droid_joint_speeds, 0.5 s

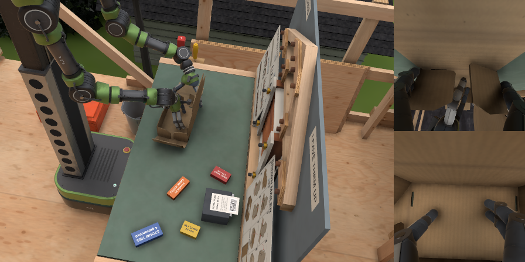R joints -18 5 75 39 -57 82, 538 -30 39, 36 -2 -93, 5 -100 4, 87, tips 0 -49 145, 12 53 147, -12 56 146. L joints 3 7 63 66 -46 148, 531 74 47, -6 -72 -69, 99 -12 4, 126, tips 0 83 140, 12 -78 143, -12 -86 139. Torso joints 835. Base. Camera 703 -1162 1472, -5 60 -80, 98 16 6

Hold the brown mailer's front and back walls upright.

[-0.02, -0.16, 0.48, -0.12, -0.18, 0.19, 0.35, 0.000, 0.019, -0.002, 0.000, -0.015, 0.001, 0.000, -0.015, 0.000, 0.00, -0.01, 0.01, 0.00, 0.00, 0.00, 0.00, 0.000, 0.000, 0.000, 0.000, 0.002, 0.000, 0.000, 0.002, 0.000, 0.001, 0.000, 0.000, 0.000]
